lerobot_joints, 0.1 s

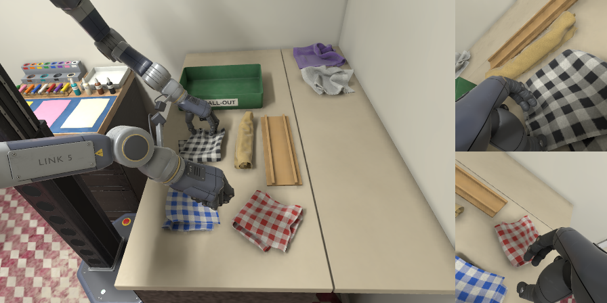R joints 65 75 -114 96 45 -38 53, 512 -251 127, -1 10 -99, 100 6 -1, 32, tips 15 23 125, 24 70 126, 6 70 125, -10 41 66, -22 40 59. L joints 68 27 -113 94 -5 -57 52, 445 113 18, 2 0 -100, -100 4 -2, 45, tips 15 -17 125, 23 -76 125, 6 -77 125, -10 -40 66, -22 -39 59. Torso joints 807. Base. Camera 602 -631 641, -8 71 -70, 100 4 -7
{"right_j1.pos": 64.6, "right_j2.pos": 75.4, "right_j3.pos": -113.7, "right_j4.pos": 96.2, "right_j5.pos": 45.4, "right_j6.pos": -37.8, "right_j7.pos": 53.1, "right_grip.pos": 34, "right_thumb_x.pos": 15.0, "right_thumb_y.pos": 22.8, "right_thumb_z.pos": 124.8, "right_index_x.pos": 24.0, "right_index_y.pos": 69.9, "right_index_z.pos": 125.6, "right_middle_x.pos": 6.0, "right_middle_y.pos": 70.4, "right_middle_z.pos": 125.4, "right_ring_x.pos": -9.7, "right_ring_y.pos": 40.6, "right_ring_z.pos": 65.5, "right_little_x.pos": -21.5, "right_little_y.pos": 39.6, "right_little_z.pos": 59.0, "left_j1.pos": 68.0, "left_j2.pos": 26.7, "left_j3.pos": -112.7, "left_j4.pos": 94.0, "left_j5.pos": -5.1, "left_j6.pos": -57.1, "left_j7.pos": 52.2, "left_grip.pos": 47, "left_thumb_x.pos": 14.9, "left_thumb_y.pos": -16.9, "left_thumb_z.pos": 124.6, "left_index_x.pos": 23.3, "left_index_y.pos": -76.3, "left_index_z.pos": 125.1, "left_middle_x.pos": 6.3, "left_middle_y.pos": -77.0, "left_middle_z.pos": 125.1, "left_ring_x.pos": -10.0, "left_ring_y.pos": -40.3, "left_ring_z.pos": 65.9, "left_little_x.pos": -21.6, "left_little_y.pos": -38.9, "left_little_z.pos": 59.3, "t1.pos": 807.3, "forward.pos": 0.0, "left.pos": 0.0, "turn_left.pos": 0.0}

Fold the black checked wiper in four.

{"right_j1.pos": 64.6, "right_j2.pos": 75.4, "right_j3.pos": -113.6, "right_j4.pos": 96.1, "right_j5.pos": 45.5, "right_j6.pos": -37.8, "right_j7.pos": 53.0, "right_grip.pos": 33, "right_thumb_x.pos": 15.4, "right_thumb_y.pos": 22.1, "right_thumb_z.pos": 124.1, "right_index_x.pos": 24.0, "right_index_y.pos": 69.8, "right_index_z.pos": 125.6, "right_middle_x.pos": 6.0, "right_middle_y.pos": 70.9, "right_middle_z.pos": 125.6, "right_ring_x.pos": -9.7, "right_ring_y.pos": 40.6, "right_ring_z.pos": 65.7, "right_little_x.pos": -21.4, "right_little_y.pos": 39.6, "right_little_z.pos": 59.0, "left_j1.pos": 68.0, "left_j2.pos": 26.6, "left_j3.pos": -112.8, "left_j4.pos": 93.4, "left_j5.pos": -5.3, "left_j6.pos": -56.5, "left_j7.pos": 52.3, "left_grip.pos": 46, "left_thumb_x.pos": 15.1, "left_thumb_y.pos": -16.7, "left_thumb_z.pos": 124.6, "left_index_x.pos": 23.3, "left_index_y.pos": -76.4, "left_index_z.pos": 125.1, "left_middle_x.pos": 6.2, "left_middle_y.pos": -77.0, "left_middle_z.pos": 125.1, "left_ring_x.pos": -10.3, "left_ring_y.pos": -40.6, "left_ring_z.pos": 65.5, "left_little_x.pos": -21.1, "left_little_y.pos": -39.4, "left_little_z.pos": 59.1, "t1.pos": 807.3, "forward.pos": 0.0, "left.pos": 0.0, "turn_left.pos": 0.0}
